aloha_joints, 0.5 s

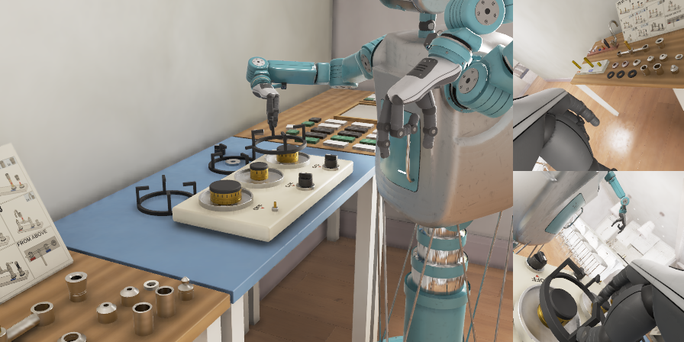R joints -12 69 28 92 133 -95 -87, 340 -411 147, 4 43 -90, 6 90 43, 21, tips 15 21 124, 15 70 125, 7 45 63. L joints 35 139 -27 115 122 -44 17, 389 488 343, 0 0 -100, -97 -24 0, 48, tips 15 -3 124, 15 -90 126, 6 -43 74. Torso joints 262. Base. Camera 858 1334 628, -24 -91 -33, -97 26 -2
[0.605, 2.430, -0.467, 2.006, 2.137, -0.760, 0.300, 0.50, 0.015, -0.003, 0.124, 0.015, -0.090, 0.126, 0.006, -0.043, 0.074, -0.209, 1.204, 0.482, 1.614, 2.327, -1.654, -1.520, 0.22, 0.015, 0.021, 0.124, 0.015, 0.070, 0.125, 0.007, 0.045, 0.063, 0.262, 0.000, 0.000, 0.000]

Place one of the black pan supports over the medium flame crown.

[0.607, 2.430, -0.468, 2.005, 2.138, -0.762, 0.299, 0.51, 0.015, -0.003, 0.124, 0.015, -0.090, 0.126, 0.006, -0.044, 0.074, -0.259, 1.197, 0.457, 1.620, 2.327, -1.696, -1.613, 0.06, 0.016, 0.037, 0.121, 0.017, 0.054, 0.121, 0.007, 0.045, 0.063, 0.262, 0.000, 0.000, 0.000]
